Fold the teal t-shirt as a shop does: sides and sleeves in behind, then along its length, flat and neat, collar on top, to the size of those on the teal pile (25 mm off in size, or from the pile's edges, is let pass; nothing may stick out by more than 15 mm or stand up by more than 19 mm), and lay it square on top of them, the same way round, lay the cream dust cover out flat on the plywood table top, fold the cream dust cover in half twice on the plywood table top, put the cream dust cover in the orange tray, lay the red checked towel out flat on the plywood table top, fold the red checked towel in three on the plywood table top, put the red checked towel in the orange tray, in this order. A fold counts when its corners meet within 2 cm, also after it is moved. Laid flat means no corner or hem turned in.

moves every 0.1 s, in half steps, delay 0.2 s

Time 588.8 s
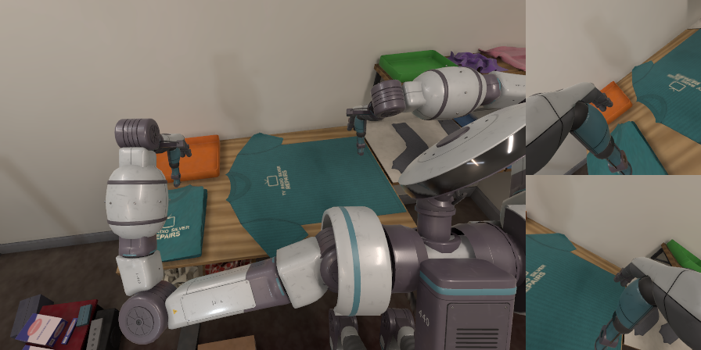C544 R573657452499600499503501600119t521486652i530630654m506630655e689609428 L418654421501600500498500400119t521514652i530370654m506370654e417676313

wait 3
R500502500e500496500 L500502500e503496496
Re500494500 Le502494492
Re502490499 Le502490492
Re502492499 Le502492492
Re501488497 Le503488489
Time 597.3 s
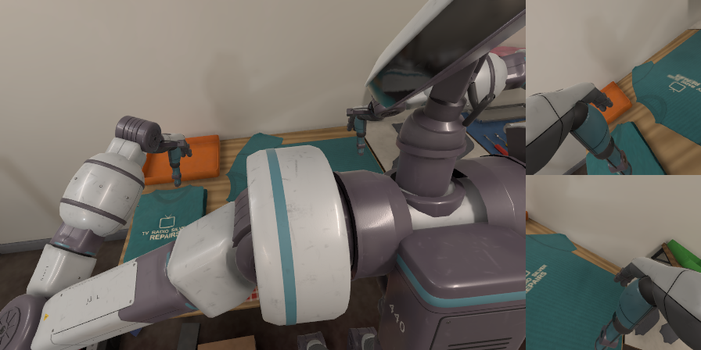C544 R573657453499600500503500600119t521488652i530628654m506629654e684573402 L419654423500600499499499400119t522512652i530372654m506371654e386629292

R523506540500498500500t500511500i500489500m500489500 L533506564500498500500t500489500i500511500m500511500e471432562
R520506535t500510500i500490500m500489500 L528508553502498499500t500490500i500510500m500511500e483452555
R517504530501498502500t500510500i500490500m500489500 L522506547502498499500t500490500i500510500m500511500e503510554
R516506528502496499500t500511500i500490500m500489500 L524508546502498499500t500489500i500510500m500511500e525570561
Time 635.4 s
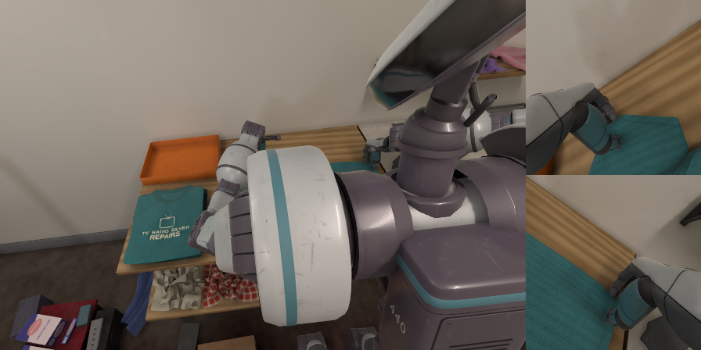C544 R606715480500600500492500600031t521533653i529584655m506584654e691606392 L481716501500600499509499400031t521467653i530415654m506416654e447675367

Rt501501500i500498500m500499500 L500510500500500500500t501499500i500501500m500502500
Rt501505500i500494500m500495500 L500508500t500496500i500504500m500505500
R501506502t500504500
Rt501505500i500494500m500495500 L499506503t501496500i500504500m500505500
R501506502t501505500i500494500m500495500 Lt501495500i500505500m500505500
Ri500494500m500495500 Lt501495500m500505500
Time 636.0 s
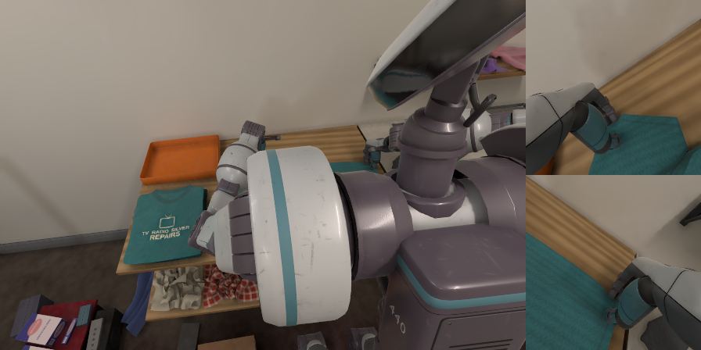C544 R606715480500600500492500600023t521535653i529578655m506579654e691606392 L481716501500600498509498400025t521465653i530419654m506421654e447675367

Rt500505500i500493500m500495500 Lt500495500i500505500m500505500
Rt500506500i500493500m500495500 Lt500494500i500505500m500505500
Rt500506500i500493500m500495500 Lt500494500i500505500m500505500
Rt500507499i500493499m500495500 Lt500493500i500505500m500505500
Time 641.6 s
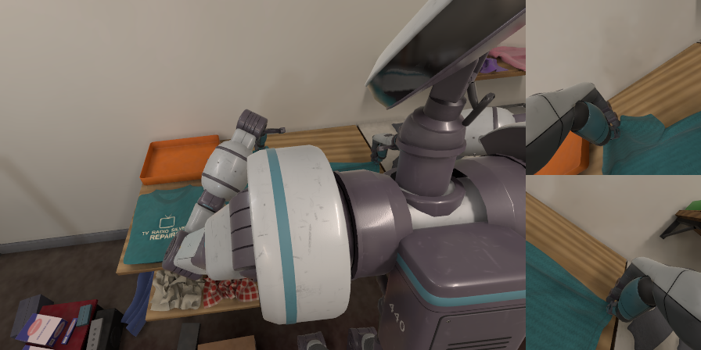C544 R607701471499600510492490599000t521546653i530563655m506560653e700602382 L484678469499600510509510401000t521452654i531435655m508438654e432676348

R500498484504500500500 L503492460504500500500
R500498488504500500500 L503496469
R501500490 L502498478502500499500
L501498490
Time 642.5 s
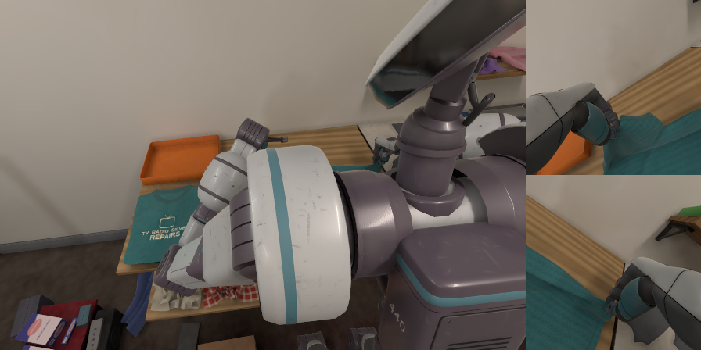C544 R607700466499599514492486599000t521546653i530563655m506560653e702603378 L484676459499599514509514401000t521452654i531435655m508438654e429677340

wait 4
R501500497503500501500 L501500493
R502498492 L500500484503500501500
R504498486503500501500 L499500473
R503496485504500500500 L498500464505500502500
R504496482505498502500 L498502460
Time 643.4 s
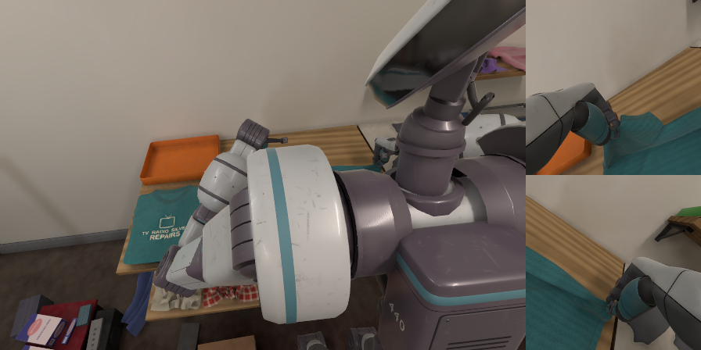C544 R607700466499599515492485599000t521546653i530563655m506560653e703603377 L484676457499599515509515401000t521452654i531435655m508438654e428677337

R504496479505498502500 L498504455505500502500
R506498478505500502500 L500504454505500502500
R504500479507500501500 L500506452505502502500
R503502480507500501500e507500487 L501508453507502501500
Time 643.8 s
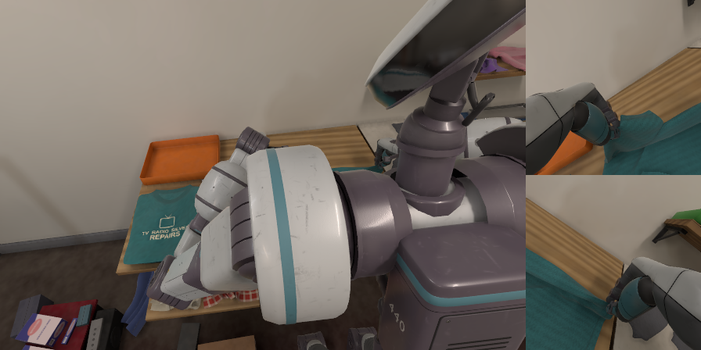C544 R608699462498598519491481598000t521546653i530563655m506560653e705603373 L484677449498598518508519402000t521452654i531435655m508438654e425678328

R503504480507500501500 L502510455507500501500
R504506482507500501500 L503516457507500501500
R504508482507500501500 L503522457507500501500
R502506483507500501500 L503526457507500501500e491498434
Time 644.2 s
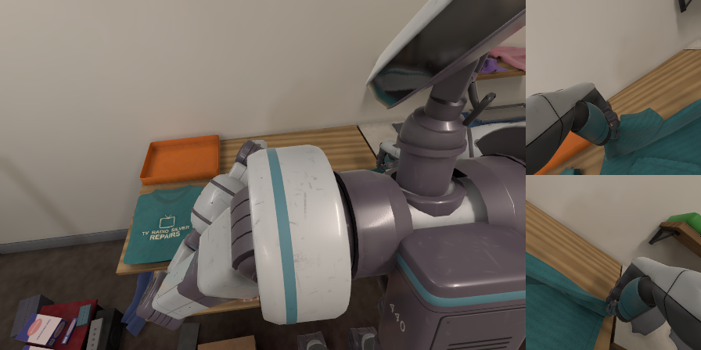C544 R609700458498597524492476597000t521546653i530563655m506560653e706604370 L484678440498597523508523403000t521452654i531435655m508438654e423678316

R502508483509500500500 L503526457509500500500e492496433
R502510483510500501500 L503528460509500500500e497496433
R502510483510500501500 L504530461507500501500e503496432
R501508486507500501500t505540481 L504530463507500501500e506496433
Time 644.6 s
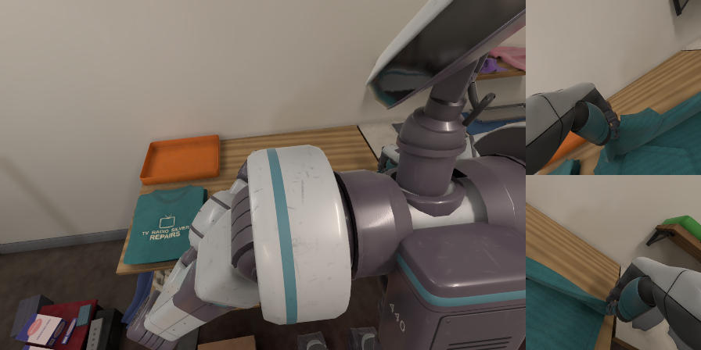C544 R609701455498596529492471595000t521546653i530563655m506560653e707606367 L485683431498596529508529405000t521452654i531435655m508438654e422678302

R501510486507500501500 L505532465510500501500e507496432
R501514486507500501500 L504536466510500501500e510498432
R501510486510500501500 L505534468510500501500e514498435
R500508488510500501500 L504532470507500501500
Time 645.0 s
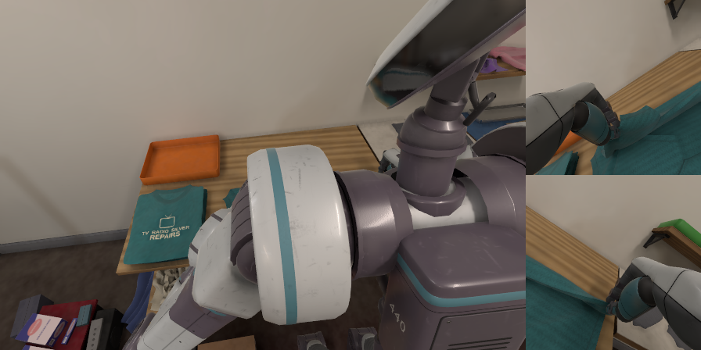C544 R610703452497594534492465593000t521546653i530563655m506560653e708608365 L486690424497594535507535407000t521452654i531435655m508438654e423677288

R500510491507500501500 L502530476507500501500
R499508494504500500500 L502524483
R500506496 L503518489503500501500
R501502497503500501500 L502508495
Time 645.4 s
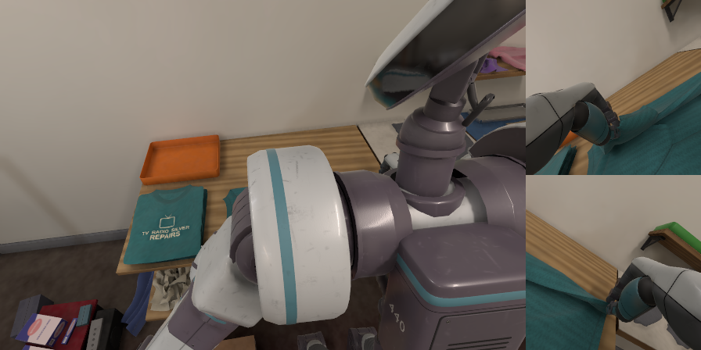C544 R610705450496592540492460591000t521546653i530563655m506560653e708610364 L486696419496592540507540409000t521452654i531435655m508438654e426677278

hold
hold
hold
hold
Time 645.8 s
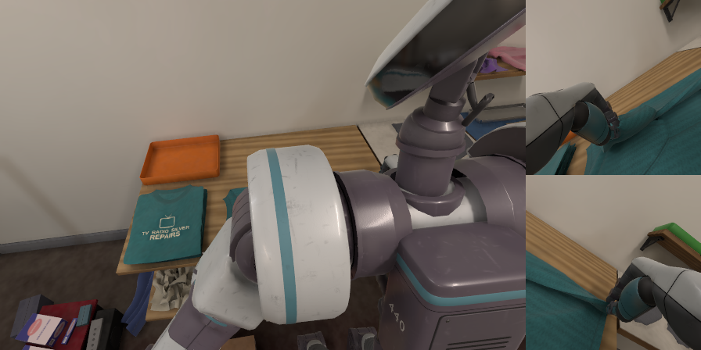C544 R610705450496591541492459591000t521546653i530563655m506560653e708610364 L486697418496591540507540409000t521452654i531435655m508438654e427677276

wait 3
R500502500 L501504497504500500500
R500504500504500500500 L502508495506500499500
R499506498507500501500 L501514490511500499500
R501506497510500501500 L500514488514500501500
R499506498512502500500 L502520483517498502500
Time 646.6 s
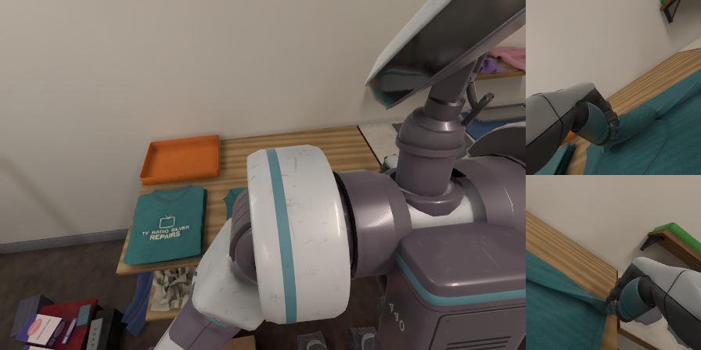C544 R610706450496590543492457590000t521546653i530563655m506560653e708611364 L487698417496590543507543410000t521452654i531435655m508438654e429677272

R501508497513502499500 L502522483519498501500
R499510498514500501500 L502526483521500500500
R499510498514500501500 L503526485521500500500e564502434
R499512498514500501500 L503528485519500501500
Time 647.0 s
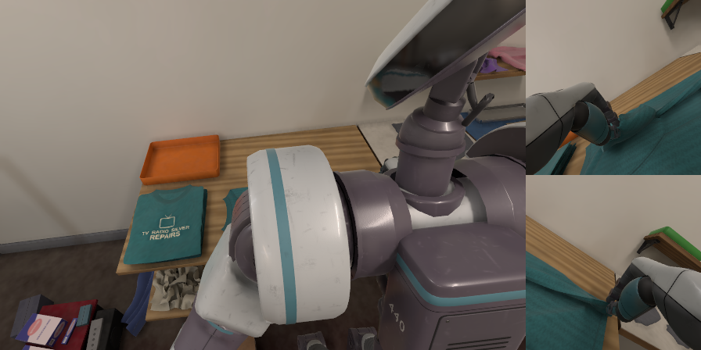C544 R610707450496587550493450586000t521546653i530563655m506560653e707614364 L487702415496585553508553416000t521452654i531435655m508438654e439677259

R497512499514500501500 L503524485520500503500
R499514498514500501500 L504526486517500502500
R497510499514500501500e491516509 L505522488514500501500
R498508501510500501500 L503516494512500500500
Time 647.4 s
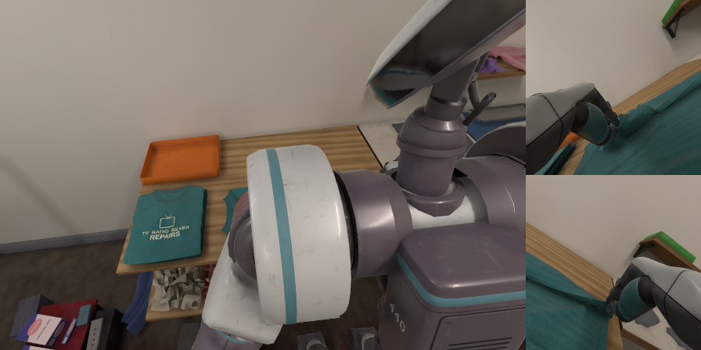C544 R609709450495581558493442581000t521546653i530563655m506560653e705618364 L487707412495577564507564424000t521452654i531435655m508438654e455679247

R498504501507500501500 L502514495507500501500
R500502500
hold
hold
